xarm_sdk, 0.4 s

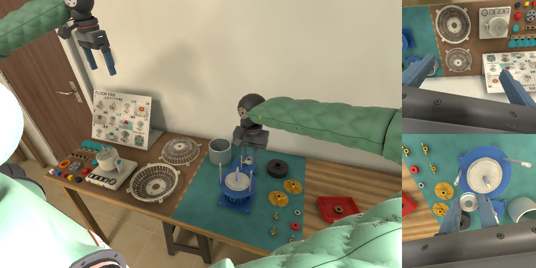R 661 -142 1020, 0 -1 -100, -18 98 -1, 28. L 516 350 1334, 0 0 -100, 8 100 0, 110. Base. Camera 108 -363 1571, 64 49 -59, 56 -82 -8
right.set_servo_cartesian([660.5, -141.6, 1019.8, -179.7, 0.0, -169.5])
right.set_gripper_position(216)
left.set_servo_cartesian([516.4, 350.0, 1333.7, -179.9, 0.1, 175.6])
left.set_gripper_position(850)
base.move(0.0, 0.0, 0.0)

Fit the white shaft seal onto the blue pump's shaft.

right.set_servo_cartesian([656.9, -98.5, 988.7, -180.1, 0.2, -167.7])
right.set_gripper_position(130)
left.set_servo_cartesian([516.2, 349.8, 1334.0, -179.9, 0.1, 175.6])
